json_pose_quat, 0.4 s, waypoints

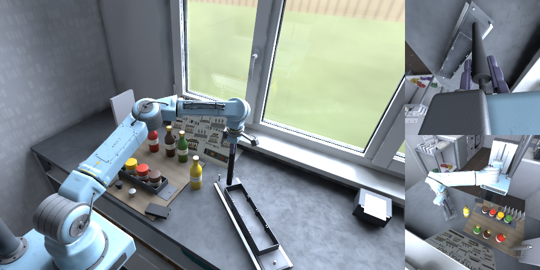R 643 -238 251, 0 0 -100, 99 14 0, 25. Base. Camera -82 -540 886, 69 43 -58, 54 -84 1
{"arm": {"position": [0.643, -0.238, 0.251], "rotation": [0.000, -0.656, -0.755, -0.001], "gripper": 0.025}, "base": [0.000, 0.000, 0.000]}

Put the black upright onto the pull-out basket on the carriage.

{"arm": {"position": [0.642, -0.241, 0.253], "rotation": [0.000, -0.658, -0.753, -0.001], "gripper": 0.035}}
